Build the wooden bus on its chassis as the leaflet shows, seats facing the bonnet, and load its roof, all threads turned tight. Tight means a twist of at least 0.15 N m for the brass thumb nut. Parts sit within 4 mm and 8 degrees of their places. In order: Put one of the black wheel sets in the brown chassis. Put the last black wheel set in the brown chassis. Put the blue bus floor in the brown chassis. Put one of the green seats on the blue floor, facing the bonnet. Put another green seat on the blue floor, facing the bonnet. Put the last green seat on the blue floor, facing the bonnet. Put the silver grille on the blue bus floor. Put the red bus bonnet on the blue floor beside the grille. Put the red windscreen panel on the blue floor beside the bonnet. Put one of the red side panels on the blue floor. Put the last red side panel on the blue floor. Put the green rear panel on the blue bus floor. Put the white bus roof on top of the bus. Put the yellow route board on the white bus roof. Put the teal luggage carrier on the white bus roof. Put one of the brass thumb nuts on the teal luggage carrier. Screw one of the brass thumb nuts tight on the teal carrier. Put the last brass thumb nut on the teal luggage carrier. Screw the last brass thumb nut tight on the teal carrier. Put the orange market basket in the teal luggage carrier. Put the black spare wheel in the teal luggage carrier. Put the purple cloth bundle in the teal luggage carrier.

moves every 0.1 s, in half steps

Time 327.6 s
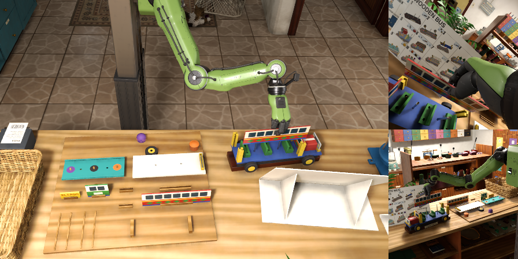C546 R590736486499600498515498401000t516539624i524554626m506554625r490543556e516709523

hold
hold
R500500500500498500500
hold
hold
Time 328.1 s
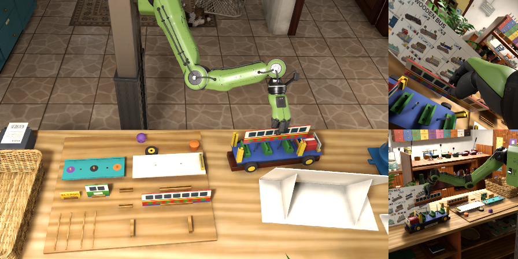C546 R590736486499600498516498401000t516539624i524554626m506554625r490543556e516709523

hold
R500508500e500510500
R500522500e500524500
R500532500e500534500
R502528501e500530500
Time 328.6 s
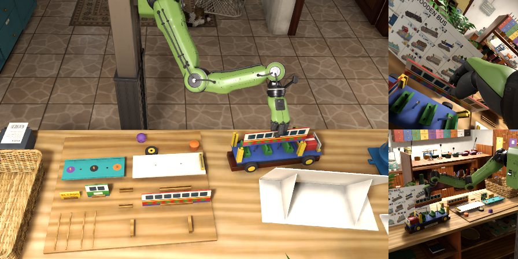C546 R590740486499600498516498401000t516539624i524554626m506554625r490543556e516713523

R502514501e500518500
hold
R499498502
hold
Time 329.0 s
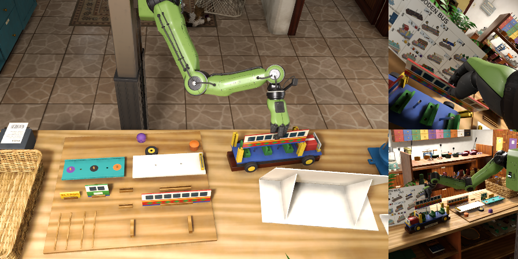C546 R590742486499600498516498401000t516539624i524554626m506554625r490543556e516715523

hold
R498498499
R497496500500502500500t501512496
hold
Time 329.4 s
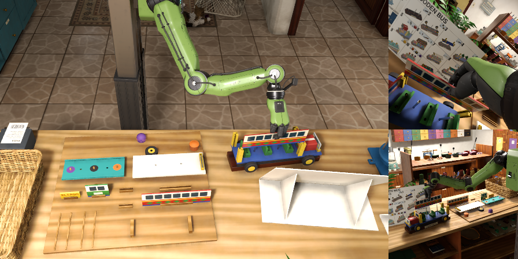C546 R590742486499600498515498401000t515539624i524554626m506554625r490543556e516715523

hold
hold
R500488500
R500480500502502501500
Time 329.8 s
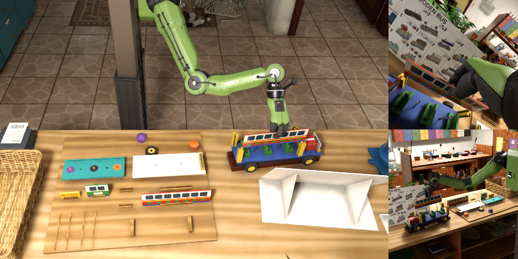C546 R590740486499600498514498401000t515539624i524554626m506555625r490543556e516715523

R502484501
R502494501
hold
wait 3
R500502500
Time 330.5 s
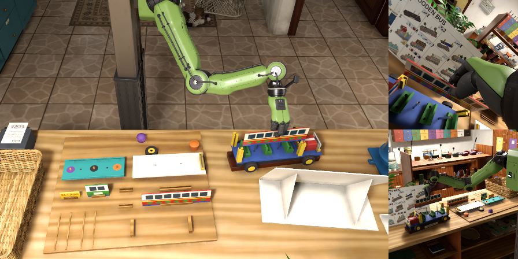C546 R590739486498600498514499401000t515539624i524554626m506555625r490543556e517714523

R500504500
R500506500e500506500
R499506502e500510500
R499506502e500510500
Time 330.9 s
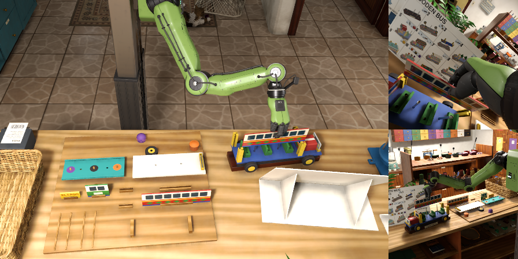C546 R590740486498600498514499401000t515539624i524554626m506555625r490543556e517715523

R500506500e500508500
R500508500e500508500
R500508500e500510500
R500508500e500510500
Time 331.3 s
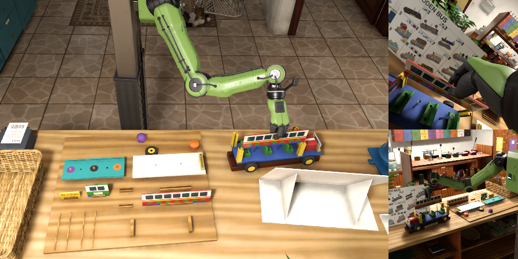C546 R590742486498600498514498401000t515539624i524554626m506555625r490543556e517717523

R500508500e500510500
R500508500e500510500
R499510502e500512500
R499508502e500510500
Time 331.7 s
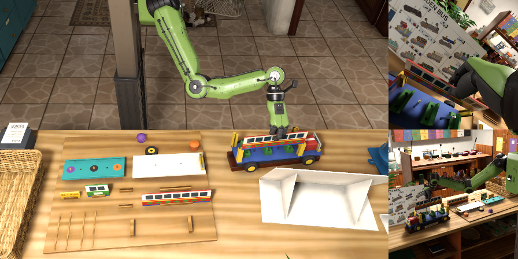C546 R590744486498600498514498401000t515539624i524554626m506555625r490543556e517719523

R500508500e500508500
R500506500e500508500
R502506501e500508500
R502504501
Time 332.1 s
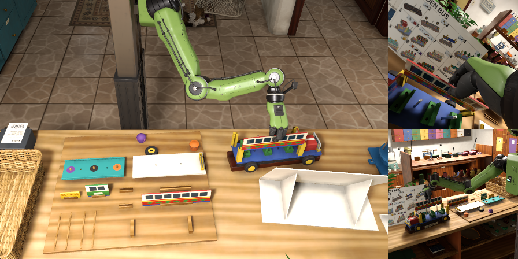C546 R590746486498600498514499401000t515539624i524554626m506555625r490543556e517721523

R500504500
hold
R499502502
hold
hold
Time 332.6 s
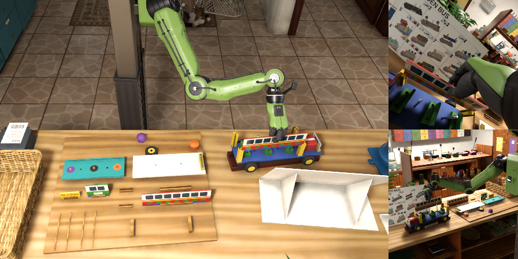C546 R590746486498600498514499401000t515539624i524554626m506555625r490543556e517721523

hold
R500506500e500510500
R500520500e500524500
R500536500e500538500
R500548500e499544502
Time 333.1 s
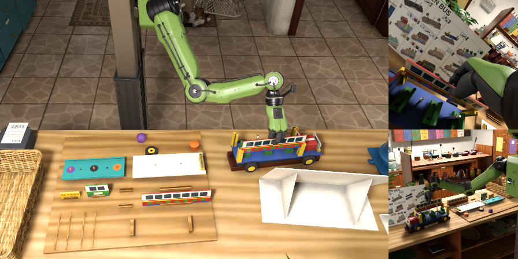C546 R590749486498600498514498401000t515539624i524554626m506555625r490543556e517726523

R500554500e496546502
R502546501e499544502
R500534503e501542498
R500520500e503532497
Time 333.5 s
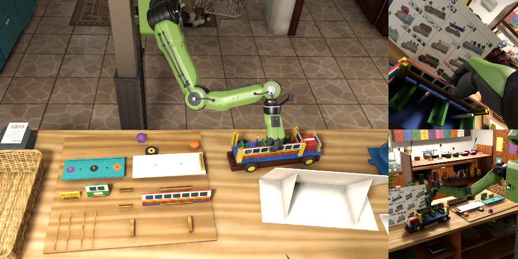C546 R590761486498600498514499401000t515539624i524554626m506555625r490543556e517735523

R500508500
hold
hold
hold
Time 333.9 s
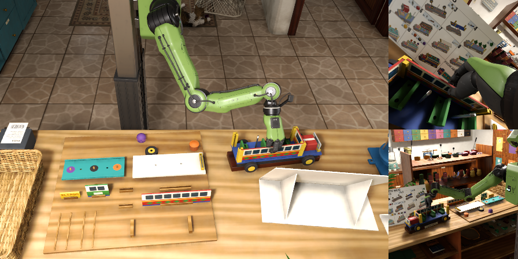C546 R590762486498600498514498401000t515539624i524554625m506554625r490543556e517737523

hold
Rt501506498i499496499m500497499
Rt500501500i500499500m500499500
Rt500499500i500501500m500501500
Rt500498500i500503500m500503500
